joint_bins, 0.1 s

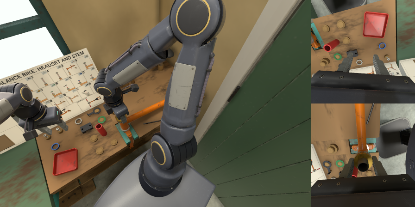R joints 21 14 29 128 -36 49 -40, 331 -208 934, 0 0 -100, -96 27 0, 46. L joints -33 43 -5 87 -16 61 3, 471 -1 961, 0 0 -100, 57 82 0, 52. Torso joints 512. Base. Camera 16 -56 1513, 34 -43 -84, -78 -62 0

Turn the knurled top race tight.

131 128 132 128 127 129 170 83 128 128 128 128 128 128 128 120 128 128 128 128
